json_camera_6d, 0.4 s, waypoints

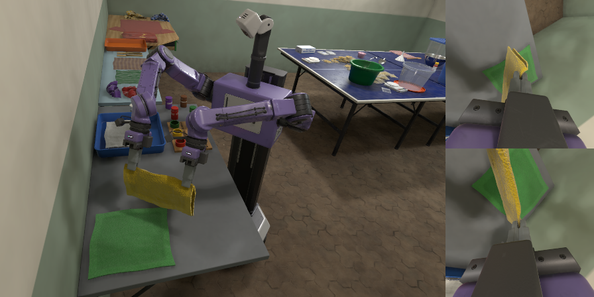R -306 60 948, -23 96 17, -22 12 -97, 4. L -117 112 911, -23 96 17, -23 12 -97, 4. Base. Camera 1632, 11 -82 -57
{"right": {"position": [-0.306, 0.060, 0.948], "rotation": [0.949, 0.259, -0.182, -0.219, 0.124, -0.968], "gripper": 0.004}, "left": {"position": [-0.117, 0.112, 0.911], "rotation": [0.947, 0.259, -0.190, -0.227, 0.122, -0.966], "gripper": 0.004}, "base": [0.000, 0.000, 0.000]}

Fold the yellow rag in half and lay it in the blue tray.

{"right": {"position": [-0.306, 0.060, 0.948], "rotation": [0.949, 0.259, -0.178, -0.215, 0.124, -0.969], "gripper": 0.000}, "left": {"position": [-0.116, 0.112, 0.911], "rotation": [0.948, 0.258, -0.187, -0.224, 0.121, -0.967], "gripper": 0.001}, "base": [0.000, 0.000, -0.031]}
